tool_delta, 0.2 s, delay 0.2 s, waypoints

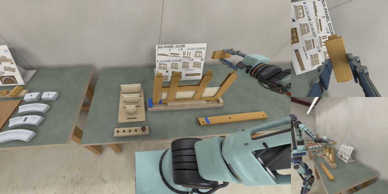R 434 349 548, -19 25 95, -2 -97 25, 39. Base. Camera 728, 0 79 61, 100 0 0

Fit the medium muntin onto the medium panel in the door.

R502463437474488498489 B500500500
